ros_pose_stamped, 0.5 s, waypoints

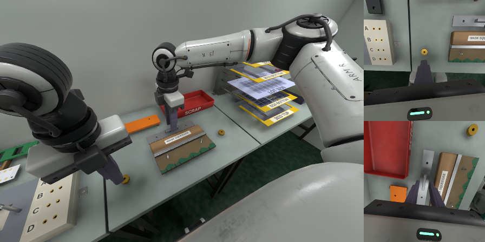R 480 -152 44, 0 0 -100, -100 -5 0, 32. L 327 57 86, 0 0 -100, 20 -98 0, 0. Base. Camera 144 -36 403, 65 -32 -69, -44 -90 0
right_pose: {position: {x: 0.4799, y: -0.1520, z: 0.0437}, orientation: {x: 0.725, y: -0.689, z: 0.000, w: 0.001}}
right_gripper: {position: 0.0322}
left_pose: {position: {x: 0.3266, y: 0.0568, z: 0.0863}, orientation: {x: -0.995, y: -0.102, z: 0.000, w: 0.001}}
left_gripper: {position: 0.0000}
base: {forward: 0.0000, left: 0.0000, turn_left: 0.000}

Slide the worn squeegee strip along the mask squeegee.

right_pose: {position: {x: 0.4330, y: -0.2027, z: 0.0837}, orientation: {x: 0.894, y: -0.448, z: 0.001, w: -0.001}}
right_gripper: {position: 0.0002}
left_pose: {position: {x: 0.3366, y: 0.0097, z: 0.0852}, orientation: {x: -0.998, y: -0.060, z: 0.000, w: 0.001}}
